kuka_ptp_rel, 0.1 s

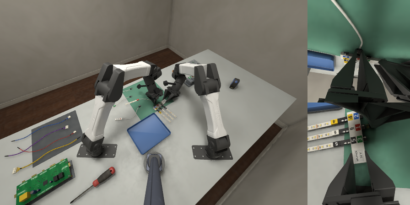R joints 17 53 69 79 55 56, 386 -68 16, -44 46 -77, 72 70 0, 25. L joints 37 41 72 72 61 -101, 374 7 15, -36 -34 -87, 68 -73 0, 9. Camera -87 1 634, 59 1 -81, 2 -100 0

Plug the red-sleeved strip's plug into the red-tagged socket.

R: GRIP(14.9)
L: PTP_REL {A1 0.29, A2 0.01, A3 -0.34, A4 0.27, A5 0.49, A6 0.35}
L: GRIP(0.0)
